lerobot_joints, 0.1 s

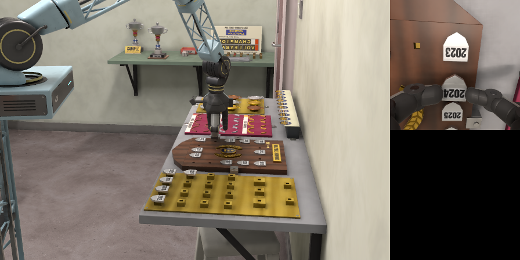R joints -25 60 13 87 -19 33 -32, 670 430 37, 0 4 -100, 18 98 4, 29, tips 0 -28 158, 30 103 173, 0 24 160, -30 103 172. Torso joints 588. Base. Camera 469 -1408 651, 6 95 -30, 100 -7 0
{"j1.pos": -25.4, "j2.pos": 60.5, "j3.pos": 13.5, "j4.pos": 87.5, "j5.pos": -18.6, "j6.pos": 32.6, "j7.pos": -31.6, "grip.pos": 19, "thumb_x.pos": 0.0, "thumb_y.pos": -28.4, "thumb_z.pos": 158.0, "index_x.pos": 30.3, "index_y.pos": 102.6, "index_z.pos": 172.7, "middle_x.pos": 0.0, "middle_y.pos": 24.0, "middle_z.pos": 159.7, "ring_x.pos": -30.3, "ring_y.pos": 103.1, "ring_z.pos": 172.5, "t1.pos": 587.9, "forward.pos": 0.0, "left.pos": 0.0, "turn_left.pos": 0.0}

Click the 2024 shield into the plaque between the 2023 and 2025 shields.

{"j1.pos": -25.5, "j2.pos": 60.9, "j3.pos": 13.3, "j4.pos": 87.5, "j5.pos": -18.7, "j6.pos": 31.8, "j7.pos": -31.6, "grip.pos": 10, "thumb_x.pos": 0.0, "thumb_y.pos": -25.8, "thumb_z.pos": 156.8, "index_x.pos": 30.3, "index_y.pos": 102.5, "index_z.pos": 172.8, "middle_x.pos": 0.0, "middle_y.pos": 20.5, "middle_z.pos": 158.5, "ring_x.pos": -30.3, "ring_y.pos": 102.8, "ring_z.pos": 172.6, "t1.pos": 588.0, "forward.pos": -0.1, "left.pos": 0.0, "turn_left.pos": 0.0}
